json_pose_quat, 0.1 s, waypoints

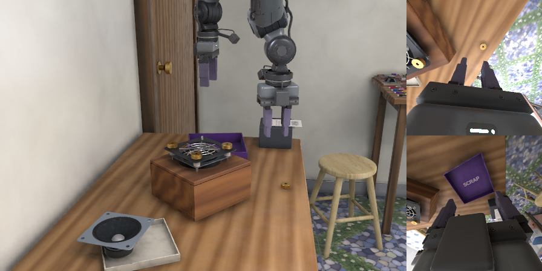R 548 -58 244, 0 0 -100, 0 -100 0, 94. L 306 192 169, 0 0 -100, -93 -36 0, 35. Base. Camera 219 1211 508, 25 -91 -33, -97 -26 -2
{"right": {"position": [0.548, -0.058, 0.244], "rotation": [0.000, -1.000, 0.000, 0.000], "gripper": 0.094}, "left": {"position": [0.306, 0.192, 0.169], "rotation": [0.000, 0.824, -0.566, 0.001], "gripper": 0.035}, "base": [0.000, 0.000, 0.000]}

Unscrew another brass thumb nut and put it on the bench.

{"right": {"position": [0.547, -0.058, 0.245]}, "left": {"position": [0.394, 0.249, 0.180], "rotation": [0.001, 0.397, -0.918, 0.000], "gripper": 0.036}}
